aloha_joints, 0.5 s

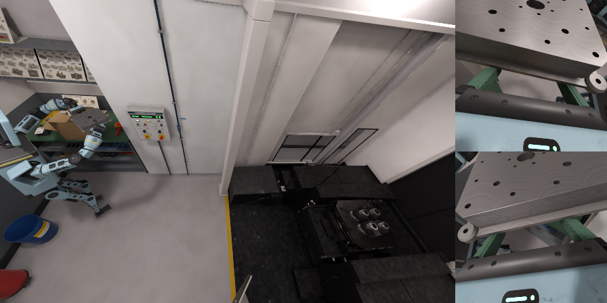R joints 111 37 -76 63 -42 78 124, 574 -147 1300, 3 86 -51, 100 -4 -1, 110. L joints 115 35 -86 67 -36 69 123, 573 98 1298, 4 -86 -51, -100 -4 -1, 110. Torso joints 504. Base. Camera 405 -1787 2476, 55 32 -78, 61 -79 11
[2.013, 0.603, -1.502, 1.168, -0.632, 1.206, 2.153, 1.00, 1.929, 0.644, -1.332, 1.104, -0.726, 1.365, 2.159, 1.00, 0.504, 0.000, 0.000, 0.000]

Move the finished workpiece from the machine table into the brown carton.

[2.019, 0.600, -1.497, 1.183, -0.629, 1.188, 2.158, 1.00, 1.931, 0.639, -1.320, 1.119, -0.717, 1.357, 2.142, 1.00, 0.505, 0.000, 0.000, 0.032]
